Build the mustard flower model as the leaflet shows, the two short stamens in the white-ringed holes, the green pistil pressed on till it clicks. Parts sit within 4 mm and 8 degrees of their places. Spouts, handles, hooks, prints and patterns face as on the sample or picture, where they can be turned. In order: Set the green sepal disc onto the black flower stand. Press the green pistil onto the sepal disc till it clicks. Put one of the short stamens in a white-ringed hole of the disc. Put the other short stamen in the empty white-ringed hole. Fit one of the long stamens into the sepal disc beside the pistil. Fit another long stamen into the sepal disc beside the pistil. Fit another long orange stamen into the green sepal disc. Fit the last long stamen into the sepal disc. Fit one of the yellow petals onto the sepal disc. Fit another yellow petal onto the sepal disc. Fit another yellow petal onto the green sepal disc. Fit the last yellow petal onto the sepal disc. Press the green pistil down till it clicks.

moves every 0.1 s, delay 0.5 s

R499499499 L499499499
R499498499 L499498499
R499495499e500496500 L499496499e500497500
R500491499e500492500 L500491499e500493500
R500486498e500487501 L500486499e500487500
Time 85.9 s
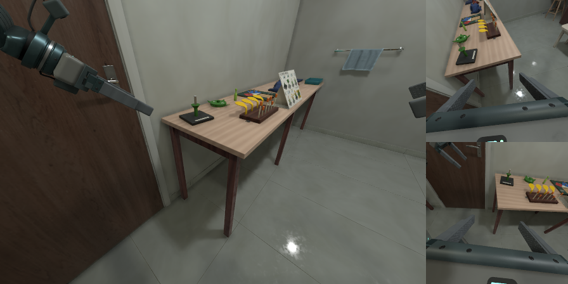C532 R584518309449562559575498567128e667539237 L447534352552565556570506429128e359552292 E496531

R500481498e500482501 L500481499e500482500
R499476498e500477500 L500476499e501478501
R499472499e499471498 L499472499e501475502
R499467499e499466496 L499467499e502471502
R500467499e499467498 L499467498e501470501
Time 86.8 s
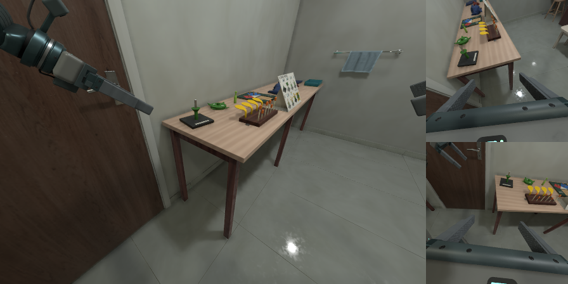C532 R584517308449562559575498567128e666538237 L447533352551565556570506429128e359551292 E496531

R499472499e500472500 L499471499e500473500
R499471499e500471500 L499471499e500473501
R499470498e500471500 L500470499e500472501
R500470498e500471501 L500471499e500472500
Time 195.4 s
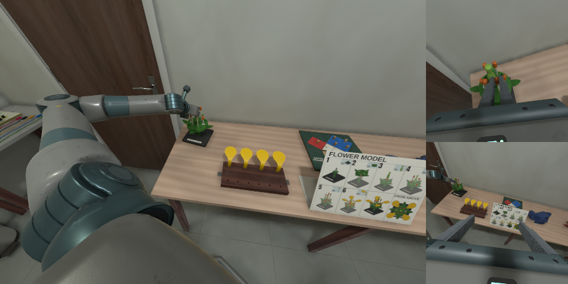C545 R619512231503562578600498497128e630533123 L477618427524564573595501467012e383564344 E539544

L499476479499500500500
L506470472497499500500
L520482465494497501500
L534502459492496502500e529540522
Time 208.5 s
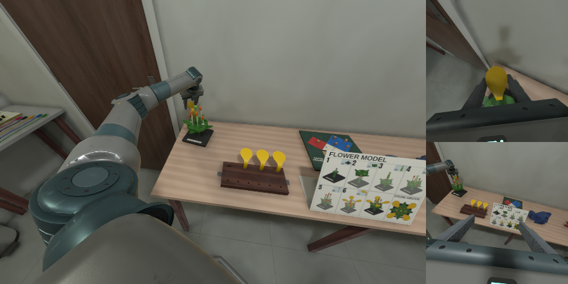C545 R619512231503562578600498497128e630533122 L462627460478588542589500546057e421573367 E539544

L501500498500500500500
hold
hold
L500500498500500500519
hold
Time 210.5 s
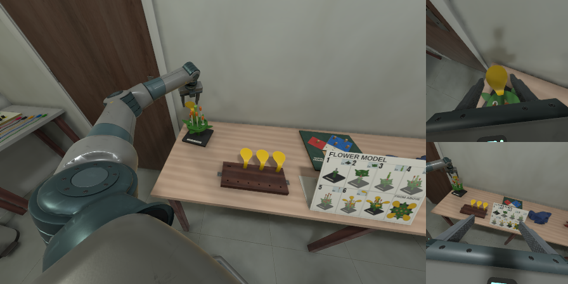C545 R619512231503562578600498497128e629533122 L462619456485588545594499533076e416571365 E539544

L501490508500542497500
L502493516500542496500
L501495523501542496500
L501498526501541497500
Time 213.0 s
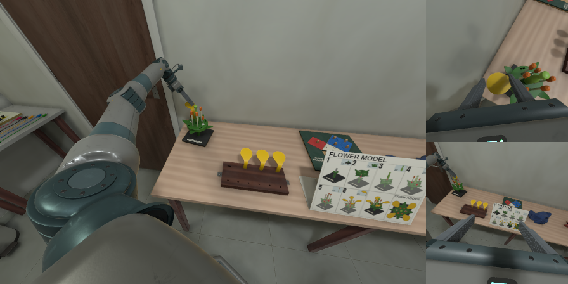C545 R619512231503562578600498497128e630533122 L464619461548586515544491411068e420568367 E539544

L501511497
L500513498
L500515499
L500516499
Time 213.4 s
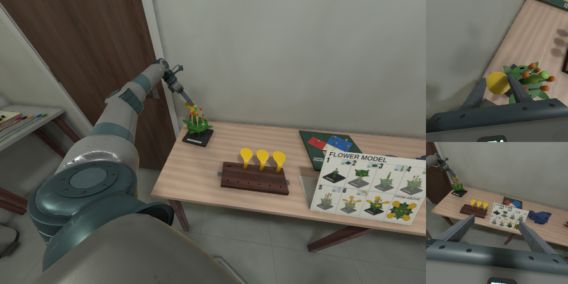C545 R619512231503562578600498497128e630533122 L464620460548586516544491411062e418569366 E539544

L501515499
L501511499
hold
hold
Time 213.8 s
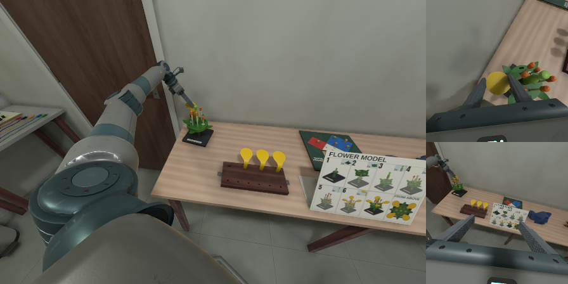C545 R619512231503562578600498497128e630533123 L465623460549586515544491411062e417571366 E539544

hold
L501501498
L500497498
L499492498
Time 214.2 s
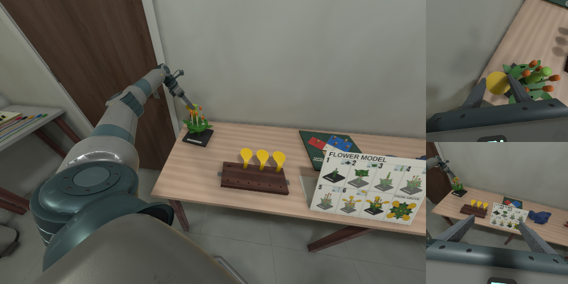C545 R619512231503562578600498497128e630533123 L465626460549586515544491411062e418572366 E539544

L498488499
L495485499
L494485498
L494489497
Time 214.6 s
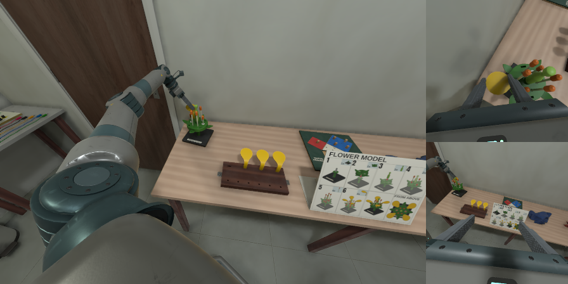C545 R619512231503562578600498497128e630533123 L465627460549586515544491411062e418572366 E539544

hold
hold
hold
hold
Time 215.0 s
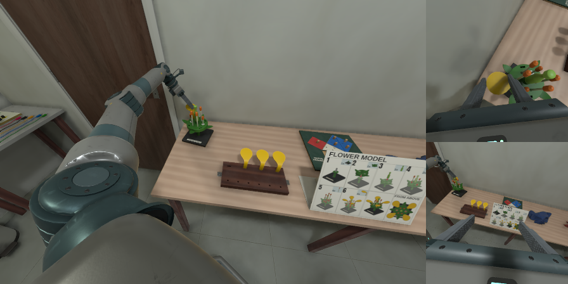C545 R619512231503562578600498497128e630533122 L464624460548586515544491411062e417571365 E539544

hold
hold
hold
L500499499
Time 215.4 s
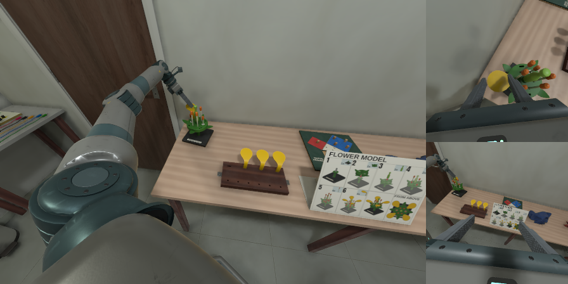C545 R619512231503562578600498497128e630533122 L463622459548586515544491411062e416570365 E539544

hold
hold
L500498499501500500514
hold
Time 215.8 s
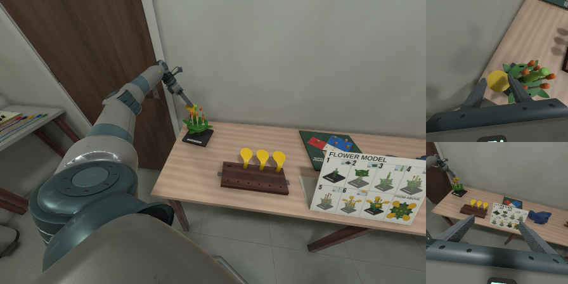C545 R619512231503562578600498497128e630533122 L463622459548586515544491411062e416570365 E539544

L499497499
L499496498
L496490497
L493482496
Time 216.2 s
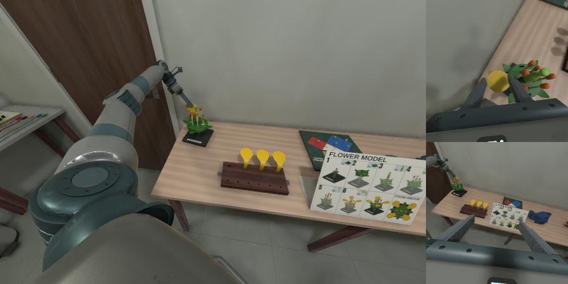C545 R619512231503562578600498497128e630533122 L463622459548586515544491411062e417570365 E539544

L494469493499499500500
L501460489498497501500
L520467482496492503500
L540481474494488506500
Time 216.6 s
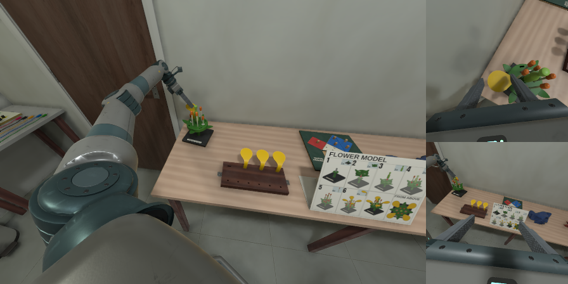C545 R619512231503562578600498497128e630533122 L463622459548586516544492411076e416570365 E539544

L555496468493485507500
L561504465492483508500
L562507464492483508500
L562509462492483508500e523501510
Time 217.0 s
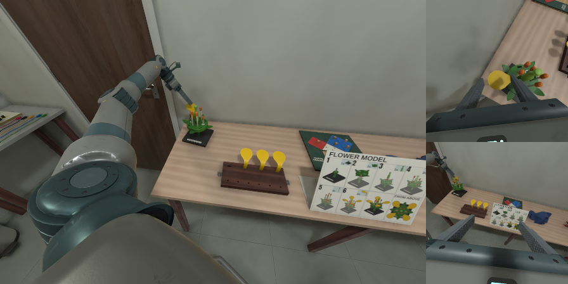C545 R619512231503562578600498497128e630533122 L462612457548586516546491412076e413566364 E539544

L560510460492483507500e527503511
L558511457492483507500e528504510
L556513454492483507500
L554514452492483507500
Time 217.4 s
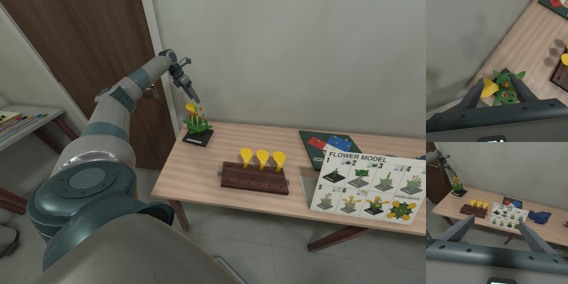C545 R619512231503562578600498497128e630533122 L476610450539590516558489419076e413567364 E539544

L551516450492484507500
L549517448492484507500
L547518446493485507500
L546519444493485507500
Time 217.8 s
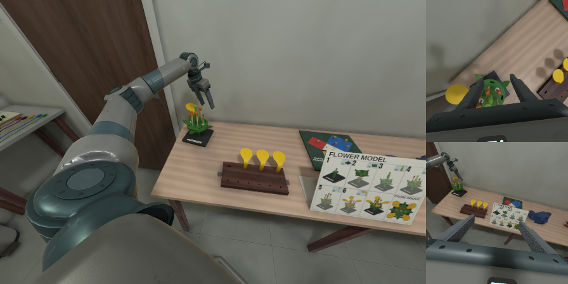C545 R619513231503562578600498497128e630533122 L495614438528595515573488433076e419568367 E539544

L544520443493486507500
L542520442493486506500
L541521441493486506500
L540521441493486506500
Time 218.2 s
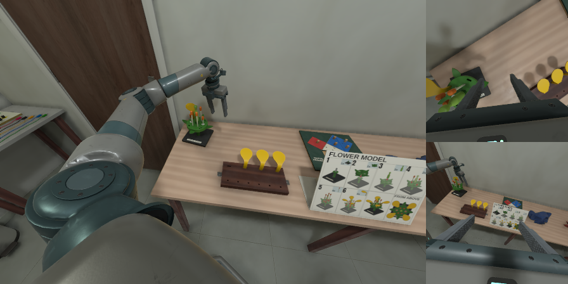C545 R619512231503562578600498497128e630533122 L512619423519598511585490448076e430570370 E539544

L539521441493486506500
L538522443493487506500
L533529450494489505500
L526535459495491504500
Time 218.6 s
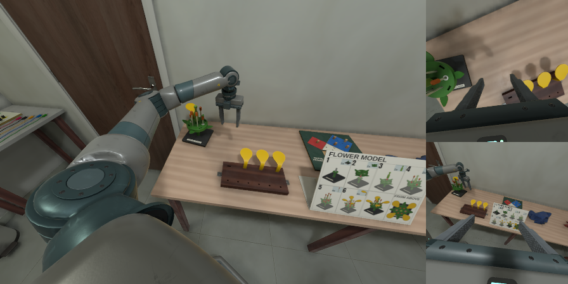C545 R619512231503562578600498497128e629533122 L526625406510599506593493463076e442574372 E539544

L515540473
L507540486499497501500
L501537494
L499530497
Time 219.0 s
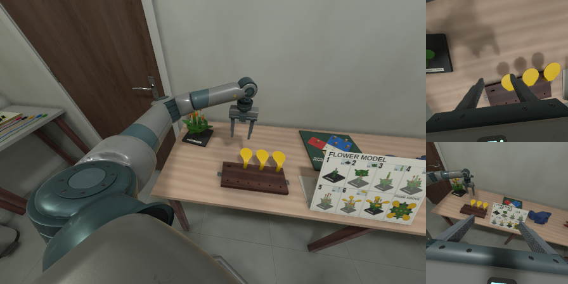C545 R619513231503562578600498497128e629533122 L539632388503600499598497478076e455580372 E539544

L499519498
hold
L499503500
hold
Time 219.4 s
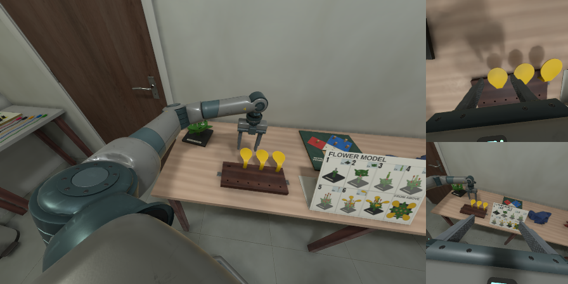C545 R619513231503562578600498497128e629533122 L546644378499600495599500486076e462587370 E539544

hold
hold
hold
hold
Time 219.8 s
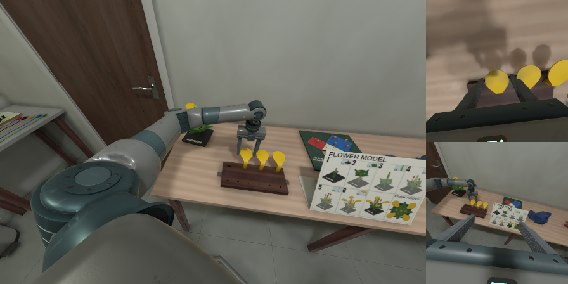C545 R619513231503562578600498497128e629533122 L546652377499600495599500486076e463590369 E539544

hold
hold
L498500500
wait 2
L499499500500500500497
L499498500500500500496
L499497500500500500497
hold
L499497500500500500497
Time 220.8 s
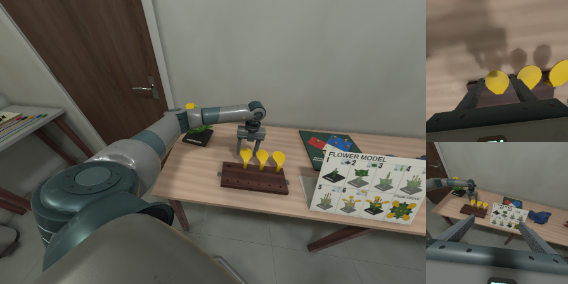C545 R619513231503562578600498497128e629533122 L546652377499600496599500486076e462590369 E539544

L498496500
L498491500500500500497
L499485499
L499477499500500500497
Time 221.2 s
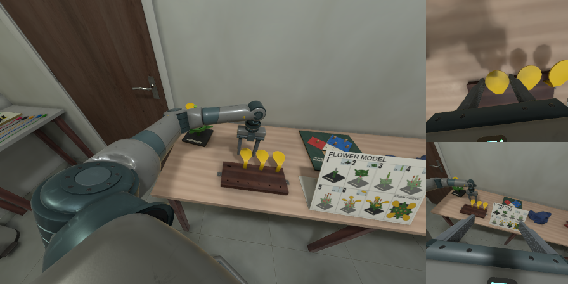C545 R619513231503562578600498497128e629533122 L546652377499600496599500486070e462590369 E539544

L498471500500499500500
L491466501500495500500
L480464503500489500497
L462468506500479500500
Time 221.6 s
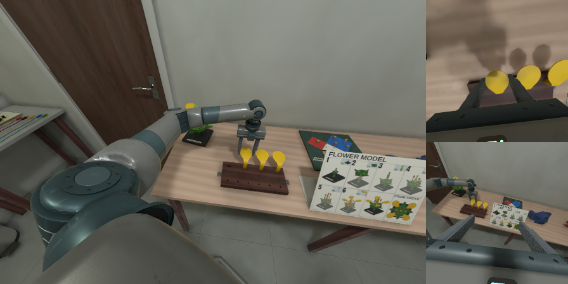C545 R619513231503562578600498497128e629533122 L546650377499600496599501486064e462589369 E539544

L446471509500469500500
L435475510501462500497
L430477511501459500500e435484497
L428478512501459501500
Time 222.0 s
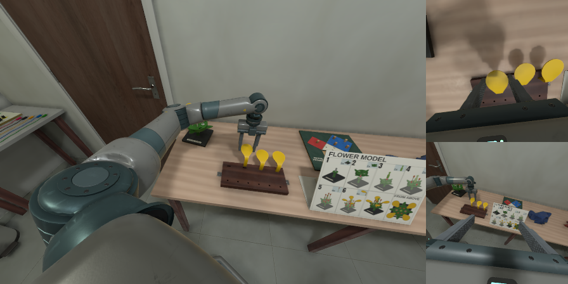C545 R619513231503562578600498497128e629533122 L545642377499600496599501488062e462586370 E539544

L428479514500458501500
L429480518500458501497
L430481521500457501500
L432482526500457501500
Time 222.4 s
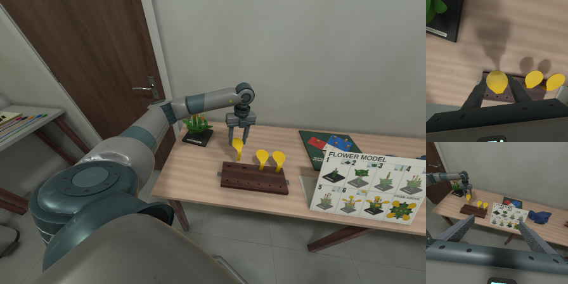C545 R619513231503562578600498497128e629533122 L529633380501600497598500521060e449582371 E539544

L433483529500457501500
L434485534500458501500
L436486538500458501500
L438488541500459502500
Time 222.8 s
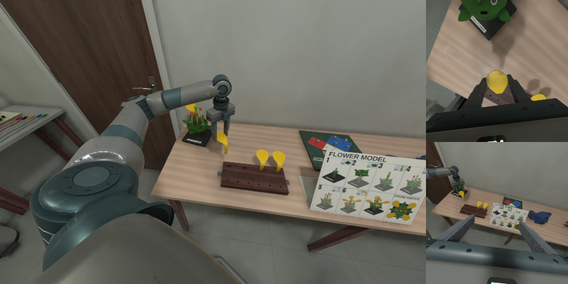C545 R619512231503562578600498497128e630533122 L507626385502600498578500562058e428577368 E539544

L440489544501459502500
L441490546501460502500
L442491547501460502500
L444493546501461501500
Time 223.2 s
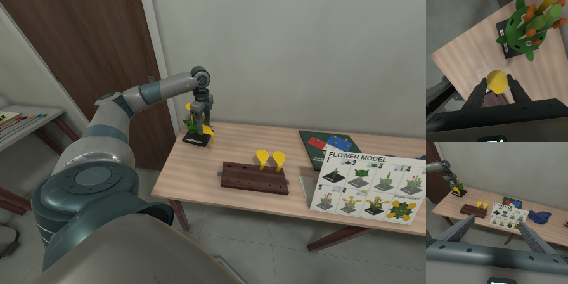C545 R619512231503562578600498497128e630533123 L487621394502600498542501591058e411571362 E539544

L448497542501464501500
L460506532501472501500
L474513520501482501500
L487513510501491501500
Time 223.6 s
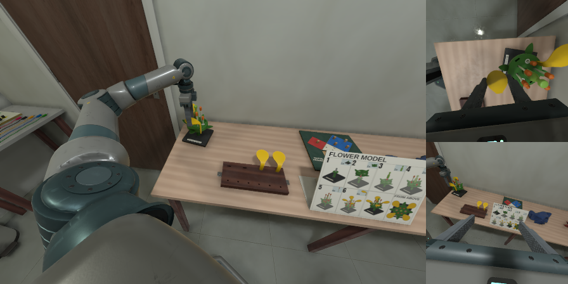C545 R619512231503562578600498497128e630533122 L468618408501600499498501600058e402567358 E539544

hold
hold
L499500499
hold
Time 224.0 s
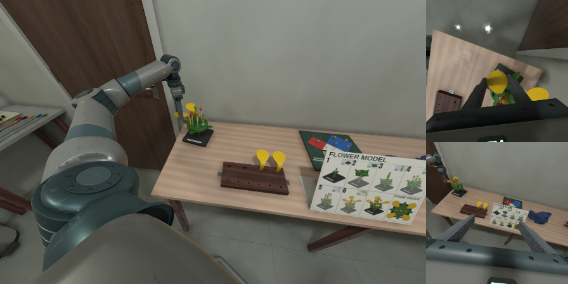C545 R619512231503562578600498497128e630533122 L452619421500600499460501592058e399566356 E539544

hold
hold
hold
hold
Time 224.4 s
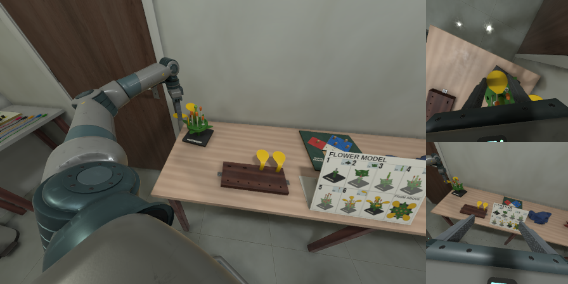C545 R619512231503562578600498497128e630533122 L450621422500600500457500590058e399566356 E539544

L501499498
hold
L501499498
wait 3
L500495499
L500492498500499500500
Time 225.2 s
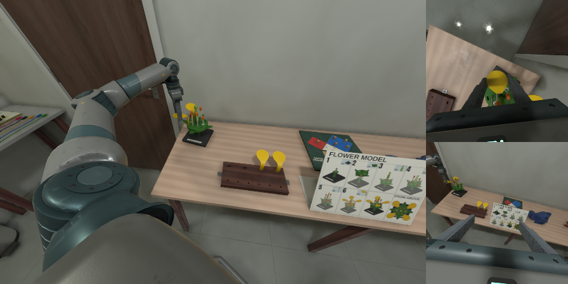C545 R619512231503562578600498497128e630533122 L450621422500600500457500590058e399566356 E539544

L500493498499499499500
L500497498
hold
L500500498500499500500
hold
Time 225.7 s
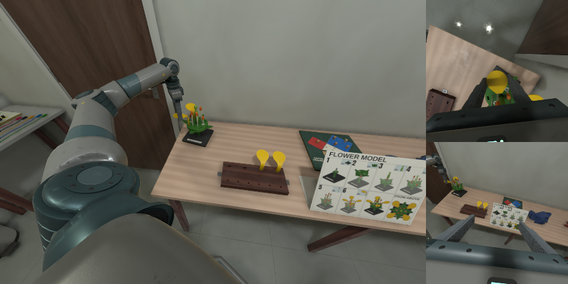C545 R619512231503562578600498497128e630533122 L451621422500600500457500590058e399566356 E539544

hold
hold
hold
hold
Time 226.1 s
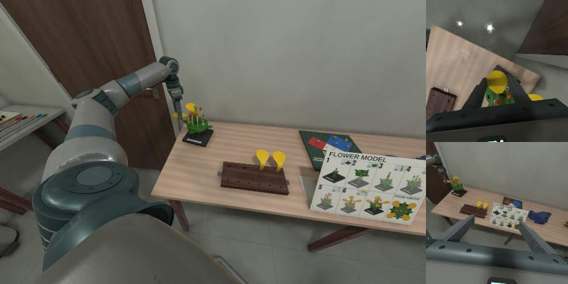C545 R619512231503562578600498497128e630533122 L451620422500600499456501590058e399566356 E539544

L499501500
L499502500500500499500
L499504500
L499505499
L500506499
L500506498
L499504500497500499500
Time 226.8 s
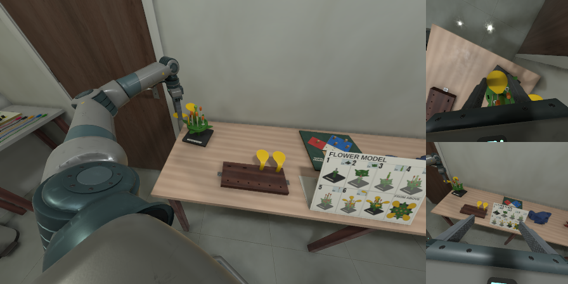C545 R619512231503562578600498497128e630533122 L451620422500600499456501590058e399566356 E539544

L498503501495500498500
L498502503493500497500
L499501503495500497500
L501501499501500500500
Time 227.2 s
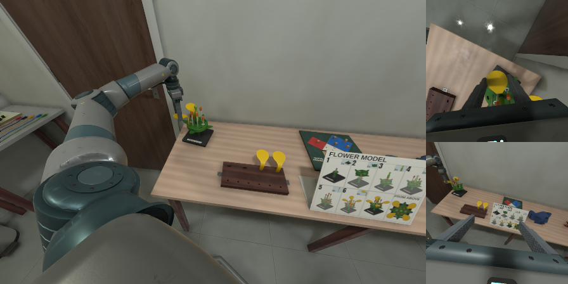C545 R619512231503562578600498497128e630533122 L451622422501600499456501590058e398566356 E539544

L503500495508500504500
L503500492512500506500
L503500491512500506500
L501500495506500502500
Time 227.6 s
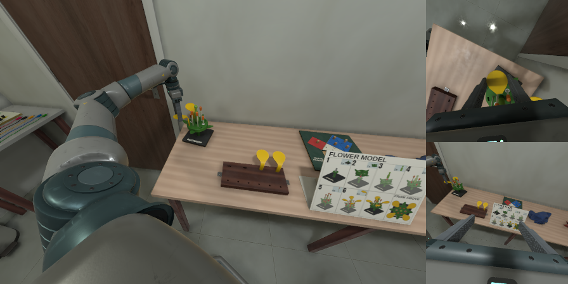C545 R619512231503562578600498497128e630533123 L450623422503600495456506589058e400567357 E539544

L500500499500500499500
L498500502495500497500
L498500503494500497500
hold
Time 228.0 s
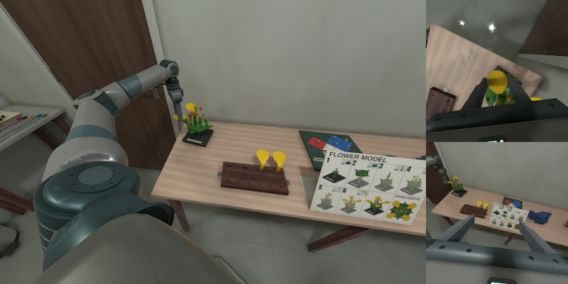C545 R619512231503562578600498497128e630533122 L451623422500600499456501590058e399567356 E539544

L500500500498500498500
hold
hold
L500499499500500500500
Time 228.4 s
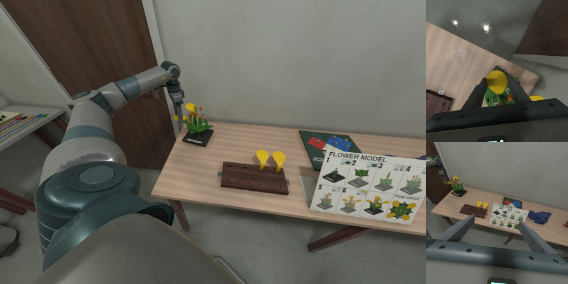C545 R619512231503562578600498497128e630533123 L451624421499600503456497590058e397566355 E539544

hold
hold
hold
L500500499500500500518
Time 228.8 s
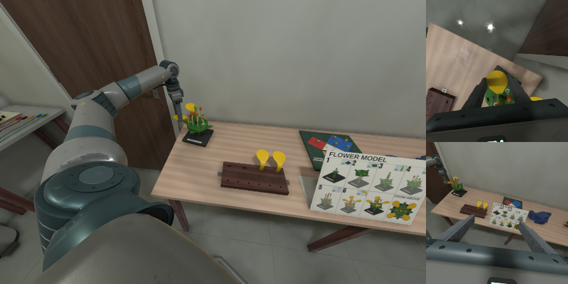C545 R619512231503562578600498497128e630533122 L451624422501600499456502590058e398567356 E539544

hold
hold
hold
hold
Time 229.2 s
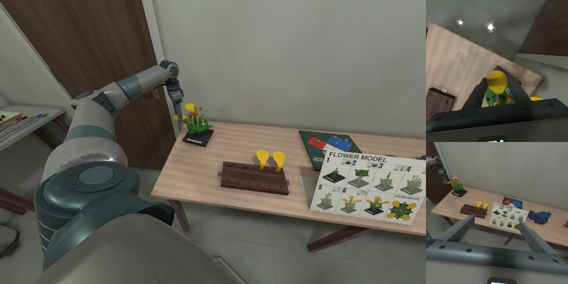C545 R619512231503562578600498497128e630533122 L451624422501600499455502590058e398567356 E539544

hold
L499494499
L499485499
L499474500501506500500
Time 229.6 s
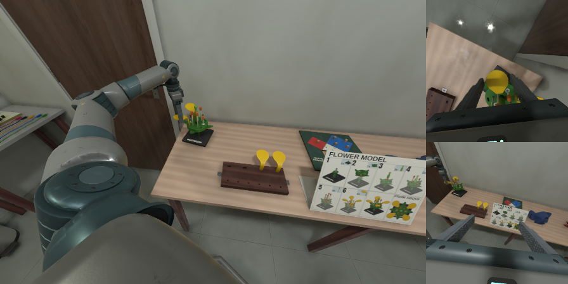C545 R619512231503562578600498497128e630533122 L451624422501600499456502590076e398567356 E539544

L499465499502517500500
L500464499502530500500e501487502
L500470499503540499500e500490501
L500480499503545499500e499493500
L499490499503548499500e496495498
L499497499503549499500e495496497
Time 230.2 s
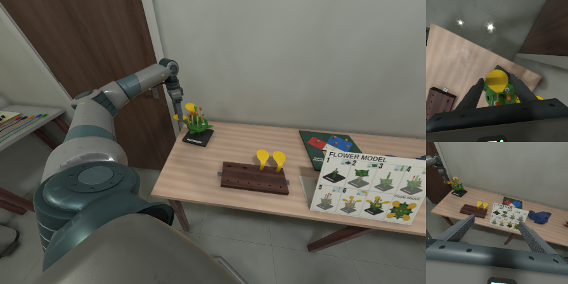C545 R619512231503562578600498497128e630533122 L451619422501600499458501591076e399566356 E539544

L498501498503549499500
L498503498504549499500
L499506498504548499500
L500511498504546499500
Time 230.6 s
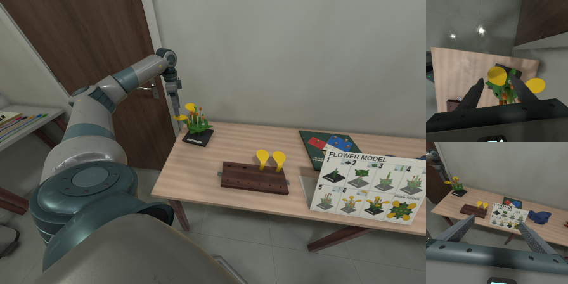C545 R619513231503562578600498497128e630533122 L451611422502600501492499600076e398563356 E539544

L500516499503544499500
L499521499503537500500
L499524499502527500500
L500521499501517500500
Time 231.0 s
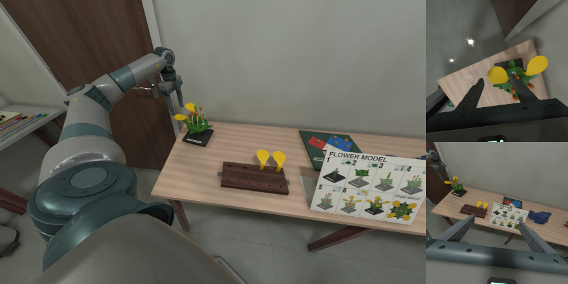C545 R619512231503562578600498497128e630532122 L450611422504600503549495587076e395562354 E539544

hold
L500506499
hold
hold
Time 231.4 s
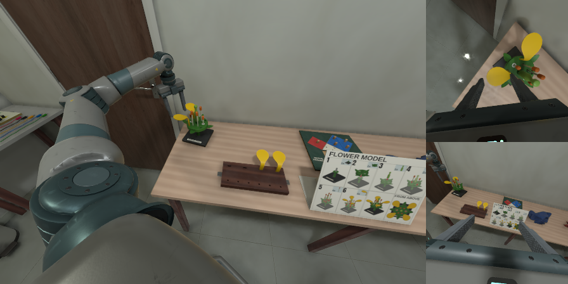C545 R619512231503562578600498497128e630532122 L451615422506600504580493559076e394562353 E539544

hold
hold
hold
L500500499501500500492
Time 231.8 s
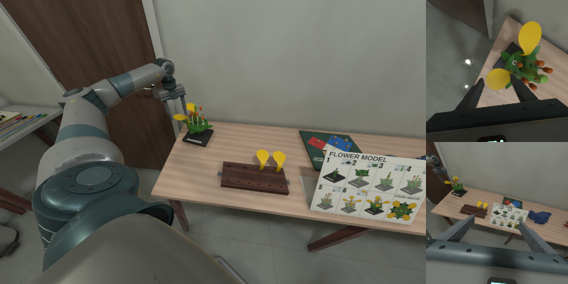C545 R619512231503562578600498497128e630532122 L451621422507600504588492546076e394563353 E539544

L500501498
L500502499501501499494
L500504499
L500506500
L500508500500501500500
